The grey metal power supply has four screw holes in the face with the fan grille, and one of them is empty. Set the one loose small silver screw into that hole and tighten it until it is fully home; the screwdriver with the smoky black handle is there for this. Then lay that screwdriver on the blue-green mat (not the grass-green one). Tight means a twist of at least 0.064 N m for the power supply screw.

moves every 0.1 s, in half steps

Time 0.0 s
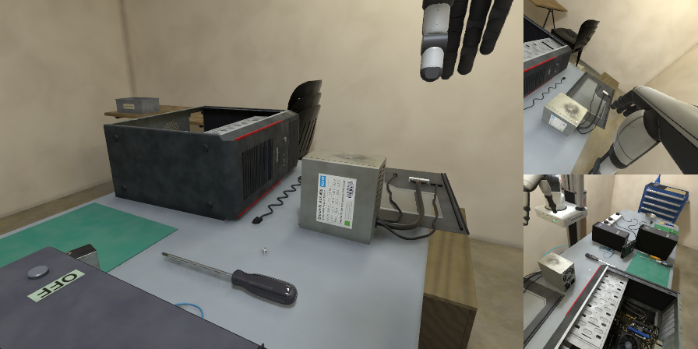C520 R557503357500600499549501587136t521485675i530648677m506649678r482650673l460647646e581407234

R502498498
R496508510498500496500t500502501i500499500m500499500r500497500l500498501
R483524527496498492500t500510503i500495502m500497501r500494500l500496502
R470542547492496488500t500504501m500495500r500495500l500497501
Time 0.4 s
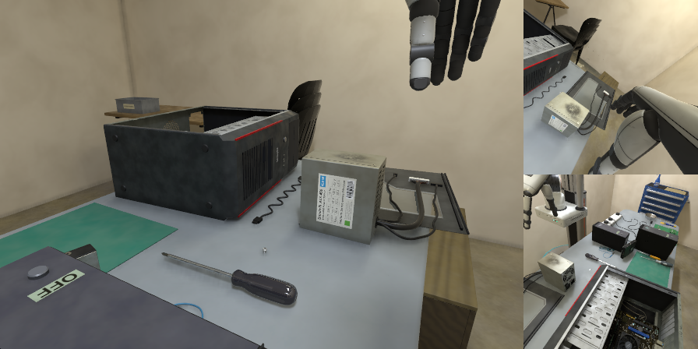C520 R555507361504600497548501588134t521490677i530645678m506647678r482645673l460644648e579408239

R462554563491496482500t500505501i500494501m500495500r500495500l500499501
R456562571491496480500t500503500m500491500r500495500l500496502
R454566575491494478500i500497500m500495500r500495500l500495503
R456566573491494478500t500503499i500497499m500496499r500496500
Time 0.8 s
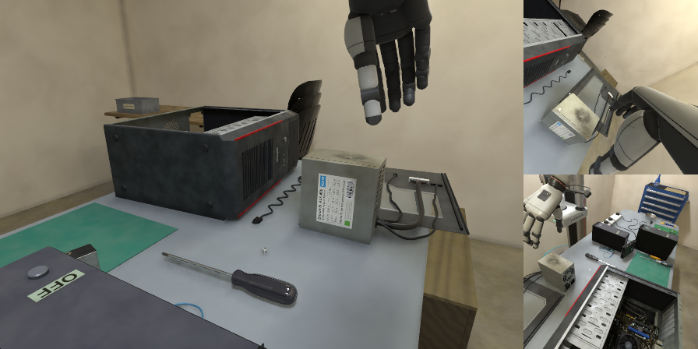C520 R546520377521597489545501589123t521494677i530639679m506639678r482639673l460640650e567414263

R454566573493494480500t500502499m500497499l500501500
R460556565495494482500t500500499i500500499m500499500l501499501
R468544551494496486500t500507501i500497501m500497501
R481526529498496492500t500501500i500499500m500499500
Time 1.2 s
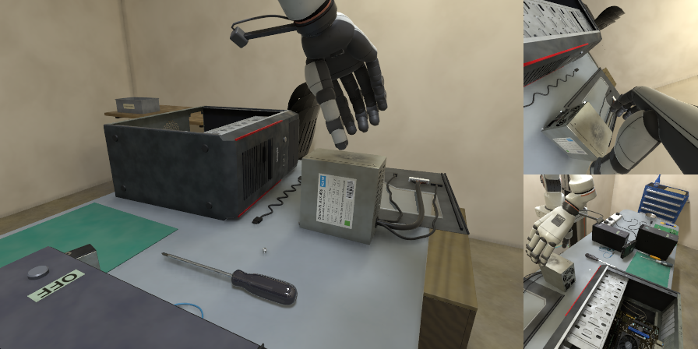C520 R538532389534593483542501591116t522499677i530636678m506636678r482638673l461638650e554428282

Ri500499500
Rm500501500l500499501
R502494498
Rl499500500
Rl500501500
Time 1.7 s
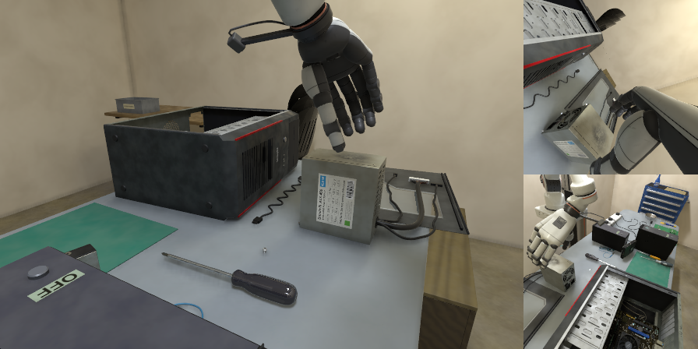C520 R538533390534593485541500591118t521497676i530636678m506637678r482638673l461637651e553430284

hold
hold
hold
R502496496
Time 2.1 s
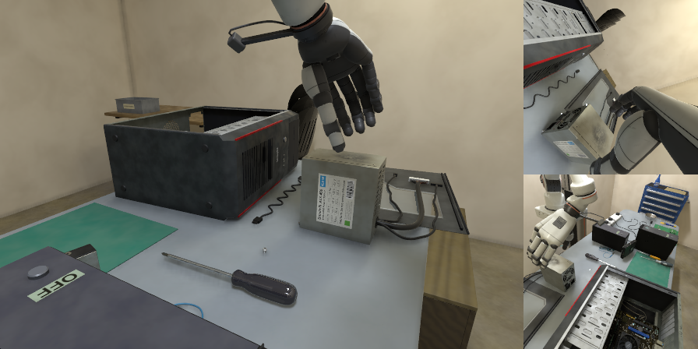C520 R538533390534593485541500591118t521497676i530636678m506637678r482638673l461636651e553430284

hold
R502496496
hold
hold
R500526498t500501500i500499500m500499500r500499500l499501500
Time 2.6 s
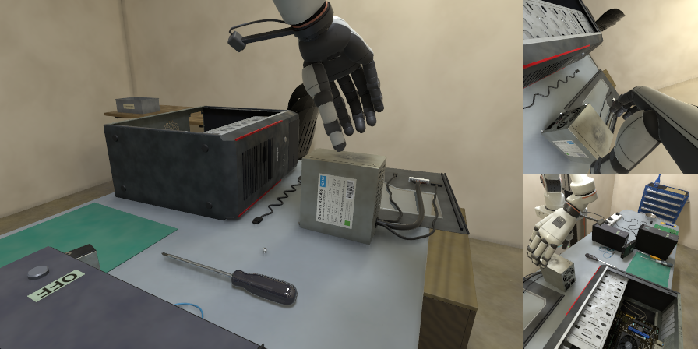C520 R538533390534593485541500591118t521497676i530636678m506637678r482638673l461636651e553429283

R500554500t500502500i500498500m500497500r500497500l499500500
R502564500t500505501m500499500
R502556500t500503500i500498500m500498500
R500546498t500502500m500499500r500496500l500498501
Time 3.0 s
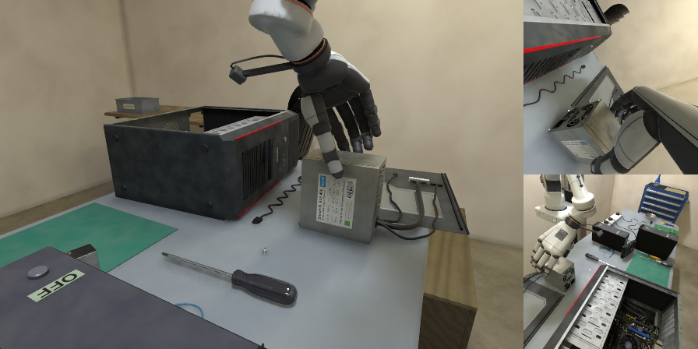C520 R538546390534593484541500591111t522501677i530634678m506634678r482635673l460636651e551434287

R500536498t500510501i500494501m500497500l501497501
R500518498t500501500i500498500m500498500r500498500l500502499
Rt500504500i500498500r500499500l500499500
Rt500511500i500494500m500496500
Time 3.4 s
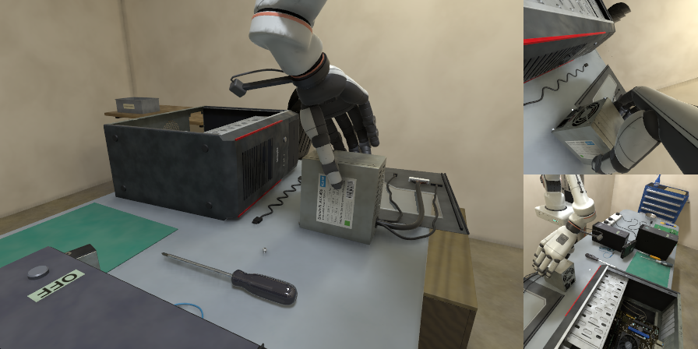C520 R538550390534593485541500591103t522506677i530630678m506632678r482631673l460634652e550436289

Rt500500499i500497500m500495500r500497500l500495502
Rt500502500i500493500m500491500r500491500l500492503
Rt500505500i500490500m500488500r500488500l501487502
Rt500511500i500489500m500488500r500488500l501485501
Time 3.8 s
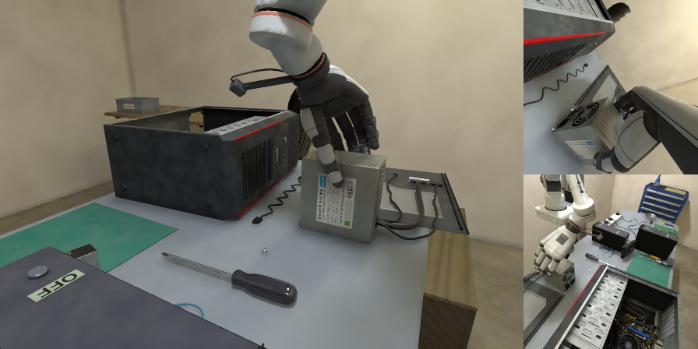C520 R538550390534593485541500591085t522513677i530619678m506620678r483621673l461621655e550435289

Rt500510500i500489500m500488500r500488500l500489500
Rt500503500i500498500m500501500r500496500l500499500
Rt500514499i500493499m500499499r500498500
Rt501527497i500488499m500497499
Rt501528497i500486499m500494499r500497500l500501500
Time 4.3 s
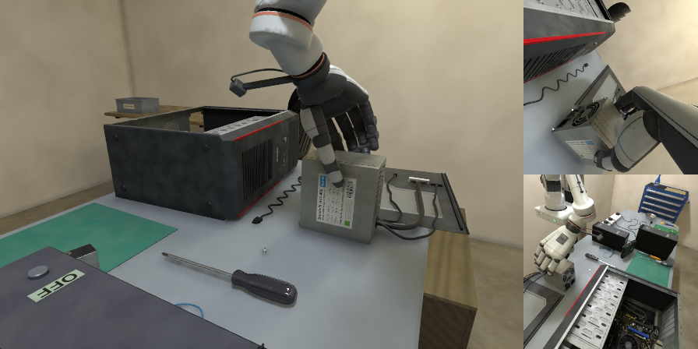C520 R538550390534593485541500591081t522515677i530618678m506617678r482615673l461618655e550435289

R502492498t501530496i500482499m500490499l500498500
R502486496500496500500i500481498l500496500
R504486488500486500500
R505486480502478500500i499482498r500496499
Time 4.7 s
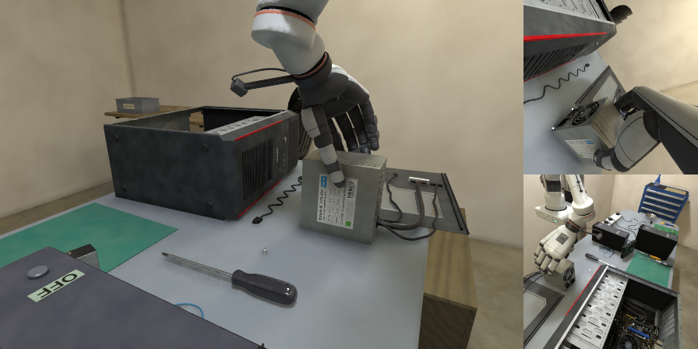C520 R538549389535593486537500593080t523515677i530618678m506616678r482615673l461614655e551434287

R505486476502474500500
R503488476500472500500
R503490476500472500500
R503486476500472500500
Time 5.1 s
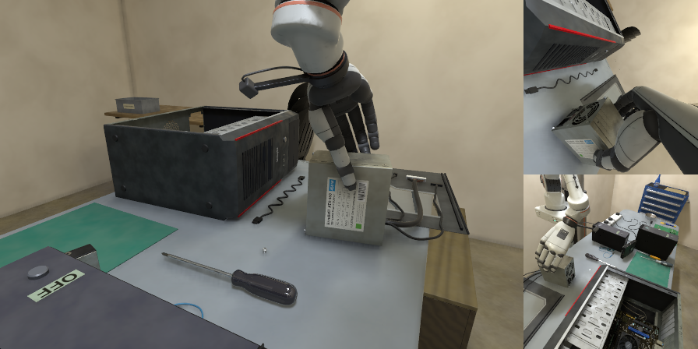C520 R539549384537593493517500598080t524515677i530618678m506616678r482614672l461614655e555427281

R505486476500474500500t498530495
R505490476502474502500
R505494474500472500500
R505492474500474500500
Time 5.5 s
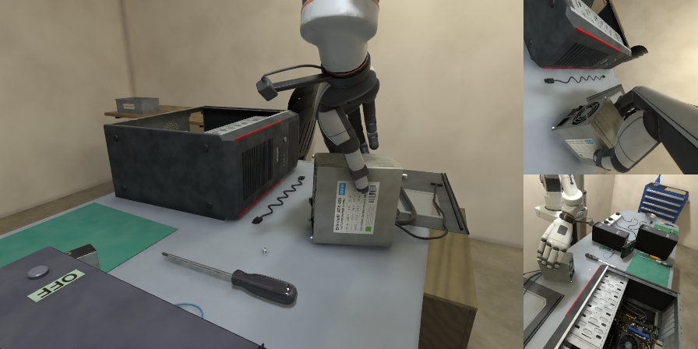C520 R540548380538593501497500600080t524515677i530618678m506616678r482614672l461614655e560421274

R505492478500476500500t497530496
R505496480500480500500
R502500488500488500500
R502506496t497523498i500486499m500494499r500498500
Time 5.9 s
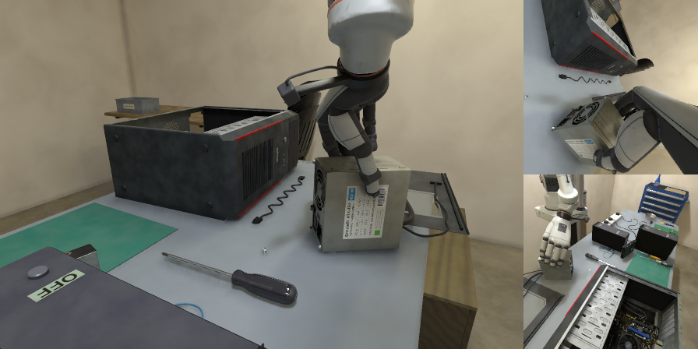C520 R541549377537593507482500598080t524515677i530618678m506616678r482614672l461614655e563418271

R502504498t499508500i500495500m500498500r500499500
Rt500499500i500501500m500501500r500501500l500501500
Ri500501500m500501500r500501500l500502500
Rt500498500i500502500m500502500r500502500l500503500
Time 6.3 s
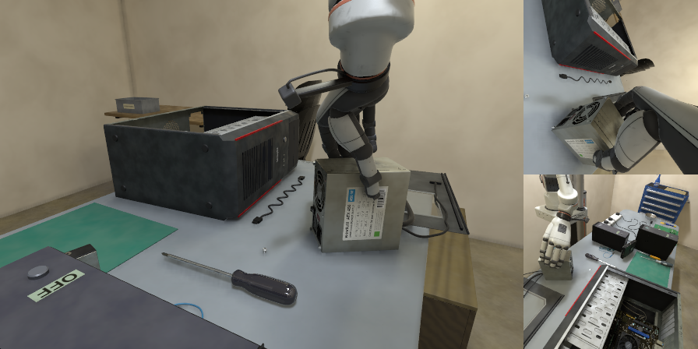C520 R541549377537593507482500598084t524514677i530620678m506618678r482616672l461615655e563419271

R500500496t500498500i500502500m500502500r500502500l500503500
Rt500494500i500505500m500505500r500507500l500507500
Rt499490500i500511500m500510500r500513500l501511500
Rt498492500i500509500l501509499
